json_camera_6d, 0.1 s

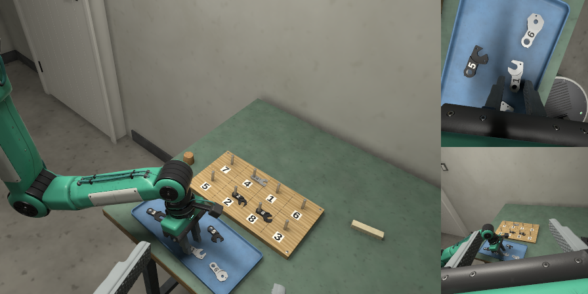R -13 112 286, 30 -41 86, 95 23 -22, 110. L -72 242 860, 14 81 57, -54 54 -64, 31. Camera 1617, 6 -73 -68
{"right": {"position": [-0.013, 0.112, 0.286], "rotation": [0.107, -0.882, -0.459, 0.949, 0.229, -0.219], "gripper": 0.110}, "left": {"position": [-0.072, 0.242, 0.860], "rotation": [0.828, 0.221, -0.516, -0.544, 0.541, -0.641], "gripper": 0.031}}

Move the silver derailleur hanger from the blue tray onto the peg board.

{"right": {"position": [-0.013, 0.112, 0.286], "rotation": [0.106, -0.882, -0.459, 0.949, 0.228, -0.219], "gripper": 0.110}, "left": {"position": [-0.072, 0.253, 0.866], "rotation": [0.821, 0.227, -0.524, -0.555, 0.534, -0.638], "gripper": 0.030}}
